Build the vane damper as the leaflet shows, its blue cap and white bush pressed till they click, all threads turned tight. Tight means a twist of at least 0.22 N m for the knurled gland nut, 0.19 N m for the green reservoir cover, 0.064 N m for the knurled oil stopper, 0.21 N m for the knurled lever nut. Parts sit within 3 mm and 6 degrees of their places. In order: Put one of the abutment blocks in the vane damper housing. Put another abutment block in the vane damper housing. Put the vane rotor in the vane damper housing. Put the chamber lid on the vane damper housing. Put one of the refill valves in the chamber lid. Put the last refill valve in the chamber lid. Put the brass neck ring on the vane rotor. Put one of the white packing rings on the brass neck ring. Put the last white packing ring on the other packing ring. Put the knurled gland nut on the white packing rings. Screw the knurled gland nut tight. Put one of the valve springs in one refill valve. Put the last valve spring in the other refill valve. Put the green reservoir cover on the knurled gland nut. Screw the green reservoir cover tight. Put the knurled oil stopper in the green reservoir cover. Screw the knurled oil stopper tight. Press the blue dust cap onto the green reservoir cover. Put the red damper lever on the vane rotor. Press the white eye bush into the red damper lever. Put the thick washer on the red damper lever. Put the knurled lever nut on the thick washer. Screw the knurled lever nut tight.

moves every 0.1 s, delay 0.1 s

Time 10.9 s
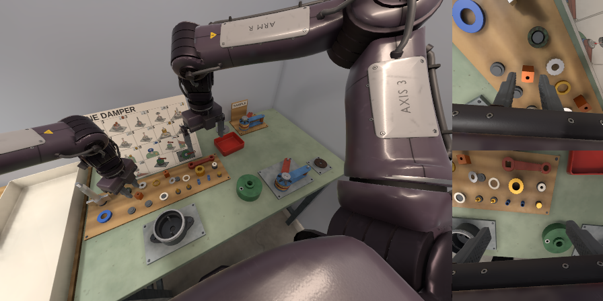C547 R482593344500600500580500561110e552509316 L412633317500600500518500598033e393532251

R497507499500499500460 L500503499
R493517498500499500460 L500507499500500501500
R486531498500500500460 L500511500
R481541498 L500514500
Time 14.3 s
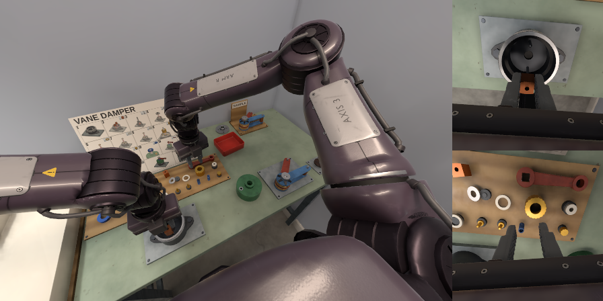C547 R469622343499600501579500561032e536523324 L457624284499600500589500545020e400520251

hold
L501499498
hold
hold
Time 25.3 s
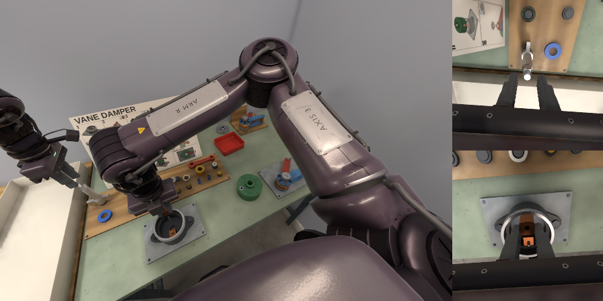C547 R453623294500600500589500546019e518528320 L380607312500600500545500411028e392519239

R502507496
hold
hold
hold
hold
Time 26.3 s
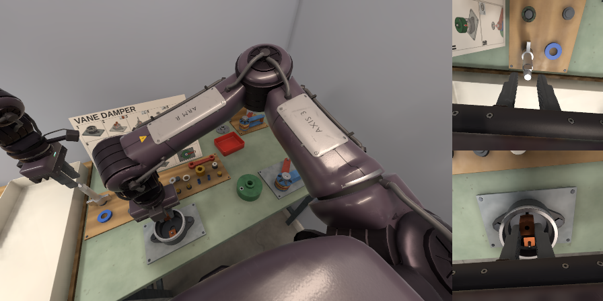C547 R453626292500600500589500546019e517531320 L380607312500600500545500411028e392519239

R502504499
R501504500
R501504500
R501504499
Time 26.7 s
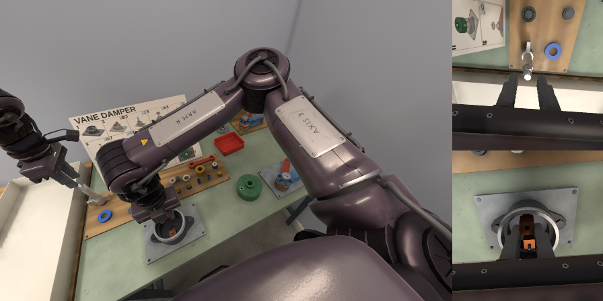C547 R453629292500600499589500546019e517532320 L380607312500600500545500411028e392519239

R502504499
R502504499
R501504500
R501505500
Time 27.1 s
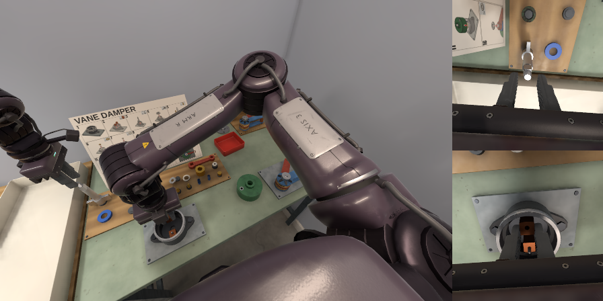C547 R453631292500600500589500546019e516533320 L380607312500600500545500411028e392519239

R501504499
R501504499
R502504499
R502504500
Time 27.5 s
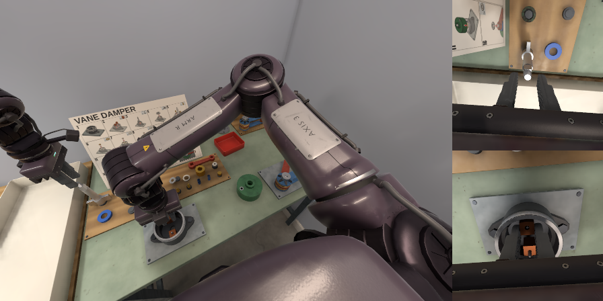C547 R453633292500600499589500546019e515534320 L380607312500600500545500411028e392519239

R501504500
R501504499
R502504499
R502503499
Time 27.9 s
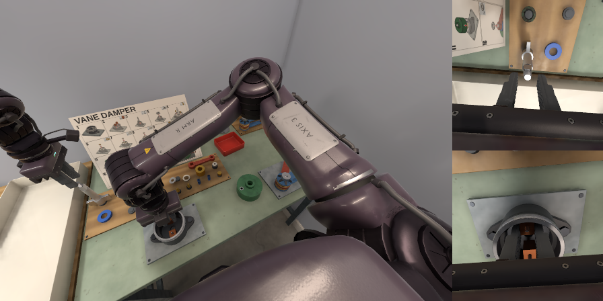C547 R453635292500600499589500546019e515536321 L380607312500600500545500411028e392519239

hold
hold
L501504499
L501510499
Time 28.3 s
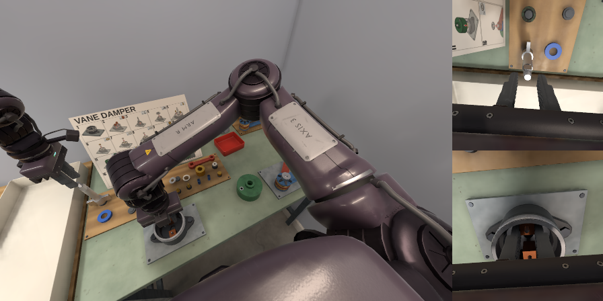C547 R453636292500600500589500546019e515536321 L380607312500600500545500411028e392519239

L501515499
L501518499501500500500
L502516499
L502512499
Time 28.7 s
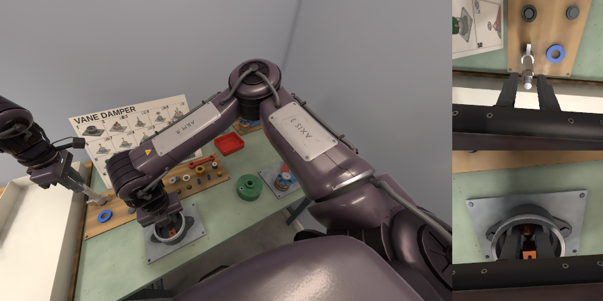C547 R453636292500600500589500546019e515536321 L380615311500600500545500411028e390522239

L502506500e498508505
L501501499
hold
R501501500500500500510 L502498499500500500473
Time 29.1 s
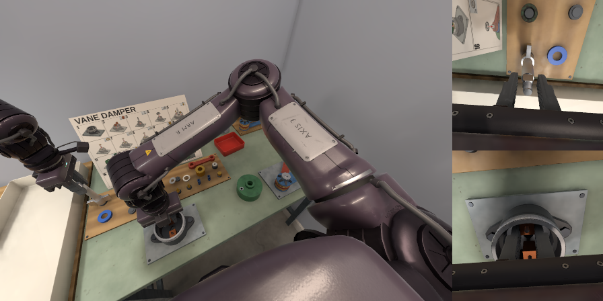C547 R453636292500600500589500546019e515536321 L380617311500600500545500411028e389525239

R501501500500500500505 L502499499
hold
hold
L501499500
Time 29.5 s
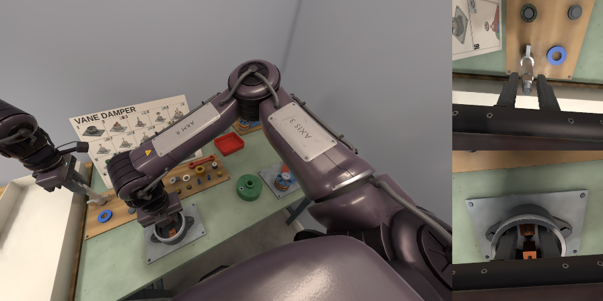C547 R453637292500600499589500546029e515537321 L380617311500600500545500411019e389525239

hold
R502497499
R502490499
R502483500 L502497499
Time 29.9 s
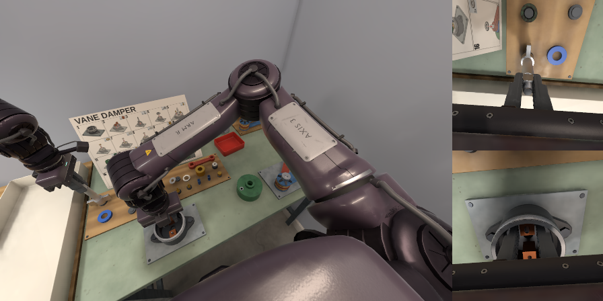C547 R454636292500600499589500546024e515536321 L380617311500600500545500411014e389525240

R503476504 L502491499
R504473510501500501522 L502483499
R509481523503500501500 L507475498
R514491536504499502500 L515471496
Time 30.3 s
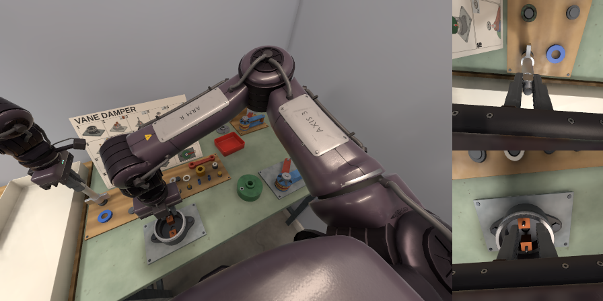C547 R455626296499600501589500546024e519531321 L381613311500600500545500411014e390524239

R516498545504499503500e525494507 L527477492
R517501550504500503500 L538485488
R517502551505500502500 L545490484
R517501551506500502500 L547490484
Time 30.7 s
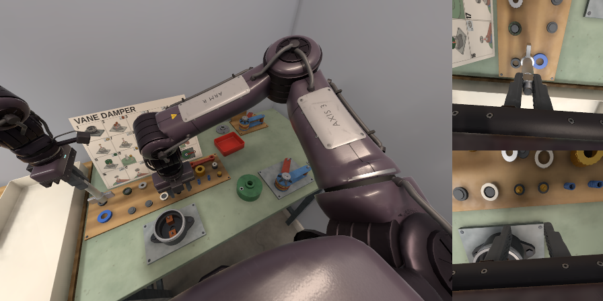C547 R461625317496600507588501547046e530528324 L393605307500600500545500411014e390519234

R517501550505500503500 L548491483
R517502551505500503500 L549491483
R518503551505499502500 L549491484e509488502
R518502551505499502500 L549490485e514483504
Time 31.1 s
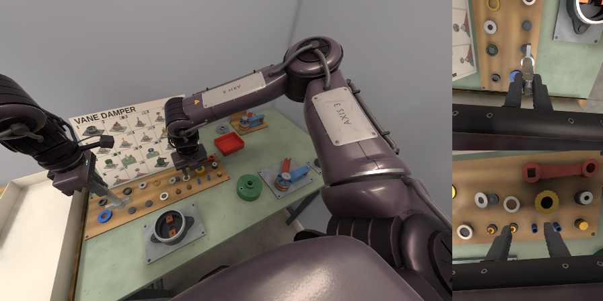C547 R467626340492599515588500547046e541529327 L414602301500600500545500411014e390517231

R518501551505500503500 L549491484e512487506
R517501551506500503500 L549492483e511492509
R516502550506500503500 L549493483e511494512
R516502550505500503500 L548495484e512495514
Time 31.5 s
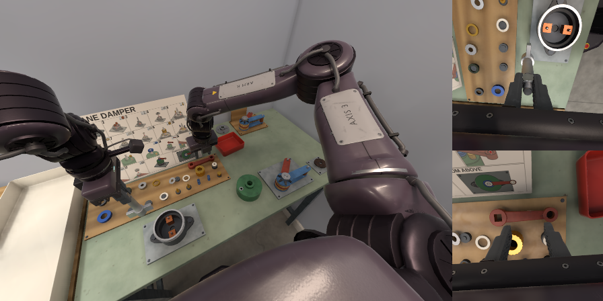C547 R474627363488597522588500548046e548531328 L435599294500600500545500411014e394511233

R517501551505500503500 L543499485e513496516
R517501550505500503500e505515504 L536503487e512499517
R516502550505500502500e502517505 L525510491e508503516
R516502550506500502500e496514504 L514516495e505506514
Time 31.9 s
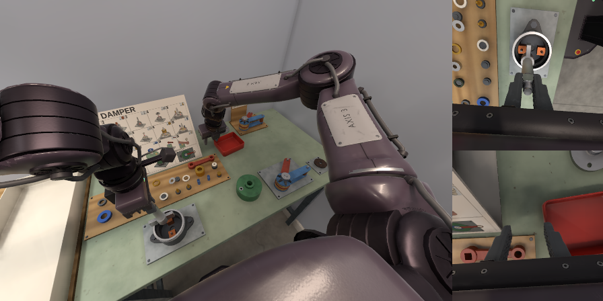C547 R481629386484595528588501548046e551535329 L453600289500600500545500411014e399509239

R515500550506499503500e494516504 L505516498e502507511
R515500550505499503500e492521504 L500513498e500507508
R516500550505500503500e486522504 L499506498e500504504
R515502548505500502500e480525503 Le501501502
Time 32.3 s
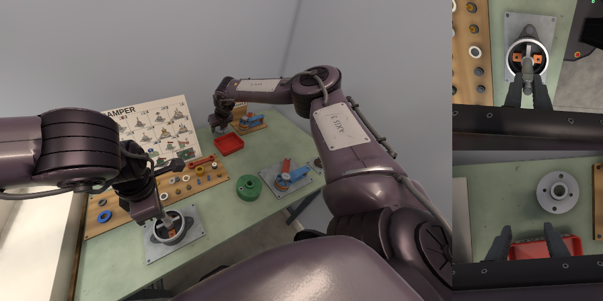C547 R488630410480592535587500549046e551542331 L455607288500600500545500411014e400512243

R513504542505500502500e475527503
R511508533504500502500
R506511519503500501500
R501512506
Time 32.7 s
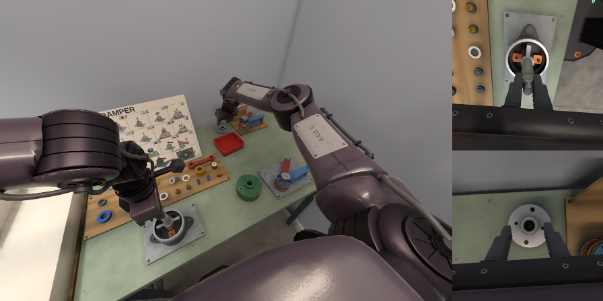C547 R494633428477589540587500549046e542552331 L455607288500600500545500411014e400512243

R500507499
hold
hold
R500499497
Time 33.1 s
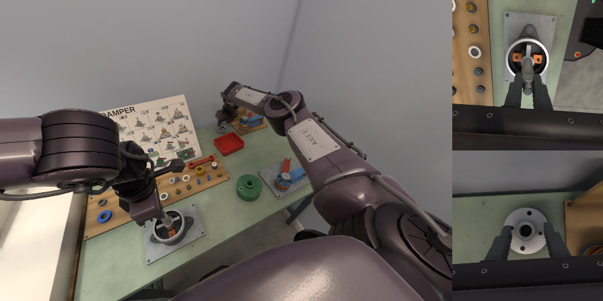C547 R494636429477588541587500549046e539556331 L455607288500600500545500411014e400512243

hold
hold
hold
hold
R501498496
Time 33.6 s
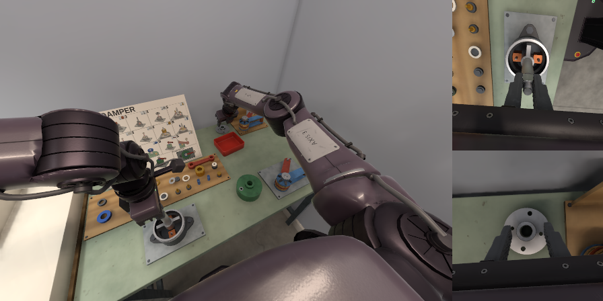C547 R493636429477588541587500549046e538556331 L455607288500600500545500411014e400512243

R500497494 L499498498
hold
hold
hold
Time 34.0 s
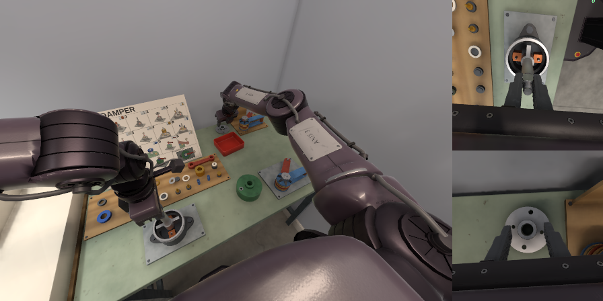C547 R493635428477588541587500549046e539555331 L455607288500600500545500411014e400512243

L500499498
L499500498
L499501498
L500502498
L500503498
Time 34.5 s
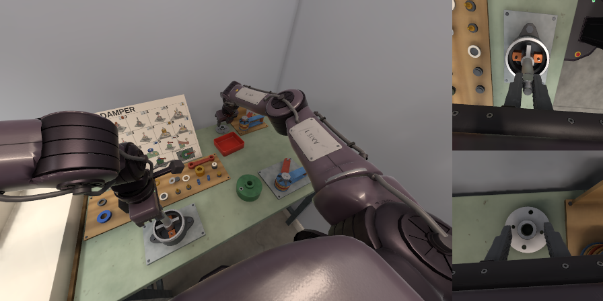C547 R493635428477588541587500549046e539555331 L455608288500600500545500411014e399512243

L500503499
L500503499
L500506499
L500498499
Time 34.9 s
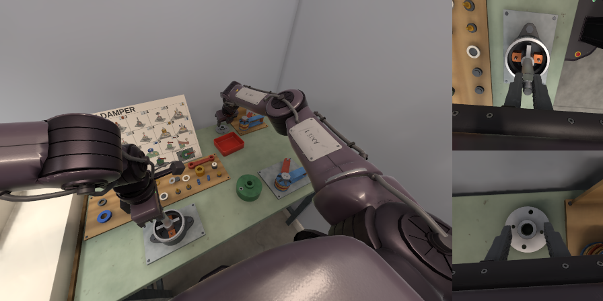C547 R493635428477588541587500549046e539555331 L455609288500600500545500411014e399513244

R500499498
hold
hold
hold
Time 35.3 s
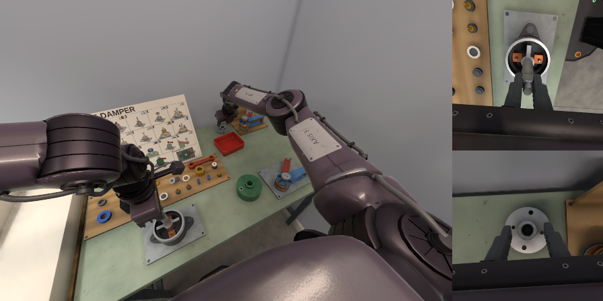C547 R493635428477588541587500549046e539555331 L455609288500600500545500411014e399513244

hold
hold
hold
L500497499
L500498499
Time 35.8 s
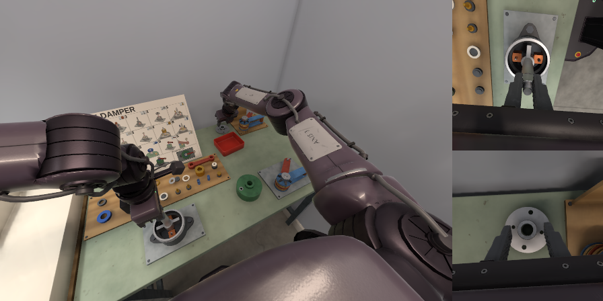C547 R493635428477588541587500549046e539555331 L455609288500600500545500411014e399513244

L500500499
L500502498
L500503498
L500503498
